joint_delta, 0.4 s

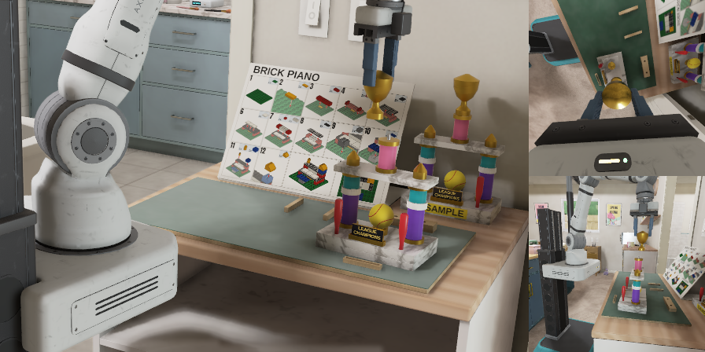R joints 26 18 91 0 70 67, 533 -230 313, 1 0 -100, 100 -6 1, 50. Torso joints 485. Base. Camera -814 -917 568, 79 54 -28, 57 -82 5

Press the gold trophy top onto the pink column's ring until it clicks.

R547520461498519454490 B500500500
